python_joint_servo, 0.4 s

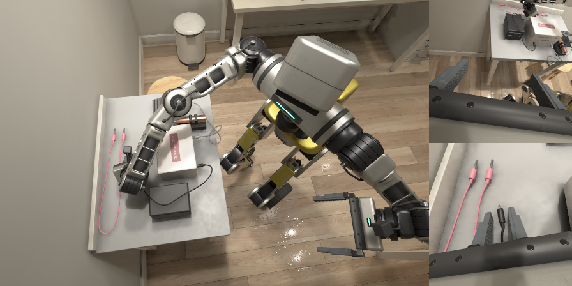R joints 87 6 -129 36 -93 99 136, 552 -290 20, -21 -71 -68, -96 29 0, 28. L joints -27 61 79 142 -61 87 -3, 271 284 279, 57 -55 -61, -68 -73 2, 110. Torso joints 325. Base. Camera 538 161 903, -29 -31 -91, -78 63 3
right.servo_j([1.517, 0.103, -2.245, 0.628, -1.620, 1.735, 2.368])
right.gripper.move(0.028)
left.servo_j([-0.479, 1.067, 1.375, 2.470, -1.059, 1.519, -0.060])
left.gripper.move(0.110)
torso.move(0.325)
base.move(0.000, 0.000, 0.000)

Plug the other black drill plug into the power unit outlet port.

right.servo_j([1.510, 0.099, -2.246, 0.619, -1.621, 1.730, 2.366])
right.gripper.move(0.000)
